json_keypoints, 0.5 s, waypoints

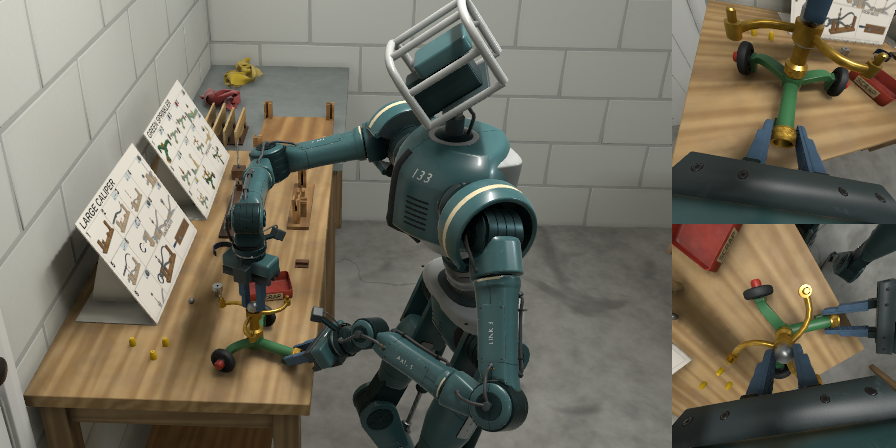R 456 -19 130, -1 -1 -100, -72 69 0, 26. L 384 49 24, 60 -56 -57, -68 -73 1, 31. Base. Camera 702 1311 1111, -26 -82 -51, -95 30 1
{"right": {"points": [457.3, -18.2, 249.8, 472.9, -34.6, 129.8, 439.9, -3.2, 129.8]}, "left": {"points": [312.2, 116.2, 92.1, 367.1, 29.9, 24.4, 401.7, 67.2, 24.1]}, "base": [0.0, 0.0, 0.000]}

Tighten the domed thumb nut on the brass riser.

{"right": {"points": [456.8, -18.1, 250.2, 477.8, -39.7, 130.2, 434.0, 2.1, 130.3]}, "left": {"points": [312.9, 116.0, 92.9, 358.7, 20.9, 24.4, 410.4, 76.4, 23.9]}, "base": [-0.3, 0.3, 0.000]}
